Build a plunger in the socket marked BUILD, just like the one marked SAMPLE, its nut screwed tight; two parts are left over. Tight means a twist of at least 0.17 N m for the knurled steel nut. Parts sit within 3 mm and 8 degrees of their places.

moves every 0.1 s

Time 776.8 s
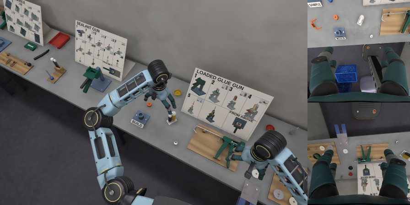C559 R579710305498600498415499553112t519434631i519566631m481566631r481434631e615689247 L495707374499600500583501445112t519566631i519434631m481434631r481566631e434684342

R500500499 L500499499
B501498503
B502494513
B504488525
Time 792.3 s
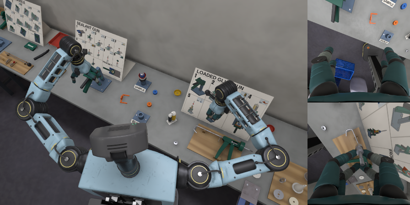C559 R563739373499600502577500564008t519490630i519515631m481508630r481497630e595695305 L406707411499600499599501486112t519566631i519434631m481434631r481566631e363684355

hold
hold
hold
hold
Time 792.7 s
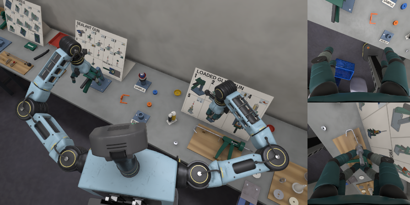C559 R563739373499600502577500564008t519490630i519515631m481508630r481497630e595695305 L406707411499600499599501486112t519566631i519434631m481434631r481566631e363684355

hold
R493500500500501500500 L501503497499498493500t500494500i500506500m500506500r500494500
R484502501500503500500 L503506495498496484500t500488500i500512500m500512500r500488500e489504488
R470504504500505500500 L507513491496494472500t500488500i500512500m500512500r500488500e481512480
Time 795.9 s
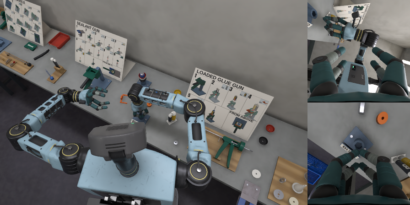C559 R465770395500600503596499529000t519495631i519509632m481507632r481494632e533705359 L424730396599500485506406534059t519538631i519462631m481462631r481538631e348705334

Rt500505498i500493497m500492497r500508497
Rt500509496i500488494m500487494r500514494 Lt500498500i500502500m500502500r500498500
R501495499t500511495i500485492m500484492r500517492 L503502502501500504500t500488500i500512500m500512500r500488500
R502488498r500516492 L507506506502500509500
R512481497500498500500i500486493r500515492 L513513514503500518500t500488500i500512500m500512500r500488500
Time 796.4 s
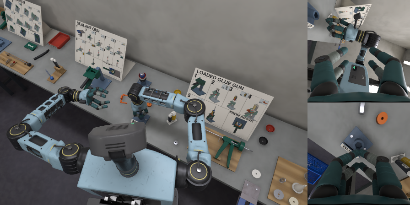C559 R465768395500600503596499529000t519496631i519507631m481506632r481495631e533704360 L425731396599504485509406533043t519529631i519470631m481470631r481530631e348705335

R526477495500495500500m500485492 L520521522504500526500t500498500i500503500m500503500r500497500
R541477493500490500500t500503497i500492495m500491494r500508495 L526527530506500532500t500491497i500514496m500514496r500486496
R552480491500486500500t500488500i500508499m500508499r500491499 L531532535507500534500t500496500i500505500m500505500r500495500
R558483490500483500500t500477501i500523500m500524500r500475500e554490487 L533534537507499535500t500490498i500514496m500514496r500486496
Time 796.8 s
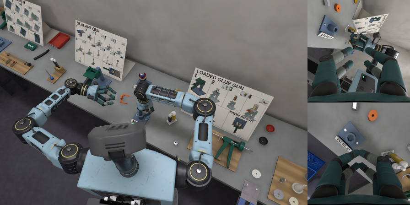C559 R474762393500600503594499535000t519495631i519507631m481507631r481495631e545701358 L431739403594531484534410528027t519522630i519479630m481479630r481521630e352705343

R561485489499481500500t500473501i500526501m500527501r500472501e555489483 L534536538507499536500t500502502i500498502m500498502r500502502
R562487489499481500500t500480500i500521501m500521500r500478500 L534537538507499536500t500502501r500503501
R563488489499481499500 L535537537507499536500i500495502m500495502r500505502
R563489489499481499500 L535538537507499536500e551486549
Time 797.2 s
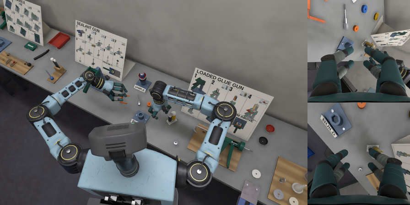C559 R496757388499600504583499556049t519467631i519532631m481532631r481468631e564698350 L444755417571569489570431520025t519521631i519480631m481480631r481520631e364704358

R562490489499481499500r500498500 L534540536507499537500i500499500
R558491489499481500500 L532542534507500537500
R551492490499481500500 L530545532507500537500
R540493491499484500500 L526543527507500536500
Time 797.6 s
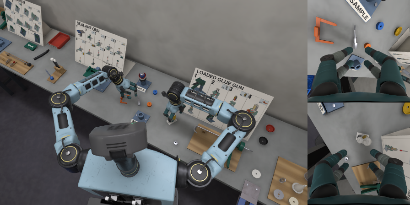C559 R515754384498600503568499573052t519466631i519534631m481534631r481466631e578697339 L454770429538592495592463515026t519521631i519479631m481479631r481521631e386701372

R528495493500488499500 L521541520507500535500
R516497496500493499500 L514532513507500530500
R508498498 L508524507506500523500
L504514502504500514500
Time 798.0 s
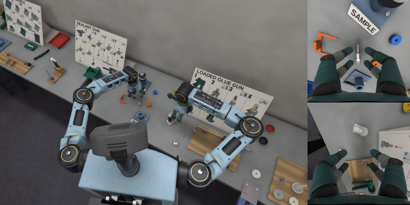C559 R523753382498600503560499580052t519466631i519534631m481534631r481466631e582697334 L459782435505600502599495513026t519521631i519479631m481479631r481521631e409703377

R500499499
hold
L499501498
hold
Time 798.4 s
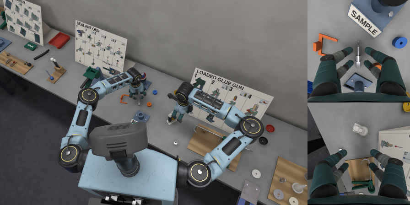C559 R523753382498600502560499580052t519466631i519534631m481534631r481466631e582697334 L460784435499600504599501513026t519521631i519479631m481479631r481521631e412703377

L499500499
hold
hold
L499504499
L499509499500499501500
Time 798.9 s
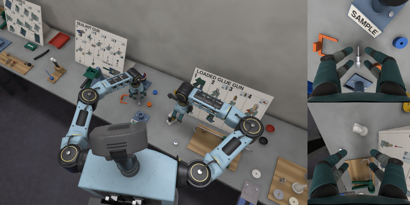C559 R523753382498600502560499580052t519466631i519534631m481534631r481466631e582697334 L460785435499600504599501513026t519521631i519479631m481479631r481521631e412704377

L499514499
L500516500
L499515500
L499511500
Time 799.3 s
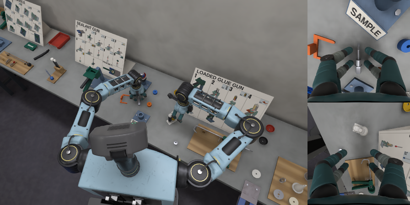C559 R523753382498600502560499580052t519466631i519534631m481534631r481466631e582697334 L459790436498600504599502514026t519521631i519479631m481479631r481521631e415707376

hold
hold
hold
Lt500495500i500505500m500505500r500496500
hold
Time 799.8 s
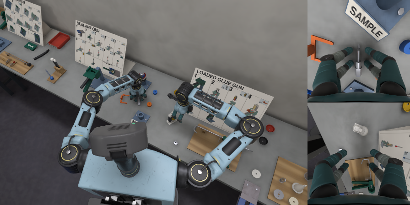C559 R523753382498600502560499580052t519466631i519534631m481534631r481466631e582697334 L459791436498600504599502514024t519520631i519480631m481480631r481521631e415708376

Lt500495500i500505500m500505500
Lt500495500i500505500m500505500r500495500
Lt500495500i500505500m500505500r500495500
Lt500495500i500505500m500505500r500495500
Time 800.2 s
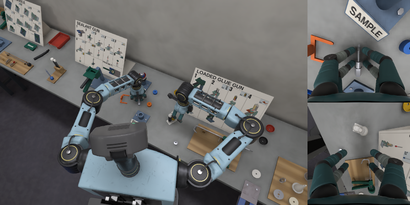C559 R523753382498600502560499580052t519466631i519534631m481534631r481466631e582697334 L460791436498600504599502514011t519513631i519486631m481485631r481517631e415708376

Li500504500m500505500r500495500
Lr500495500
Lt500499499i500502499m500504498r500497499
Lt500496498i500507497m500509496r500492497
